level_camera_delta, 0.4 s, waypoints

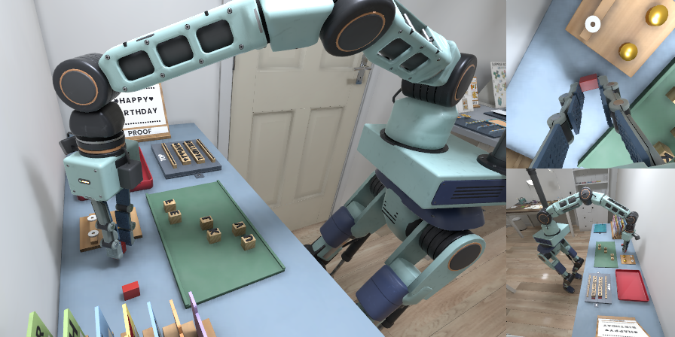R -204 385 388, 1 100 -1, 21 1 98, 23. Base. Camera 427, 4 48 87, 100 -9 0

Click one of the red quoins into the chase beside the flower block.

R498458521499488501490 B500500500
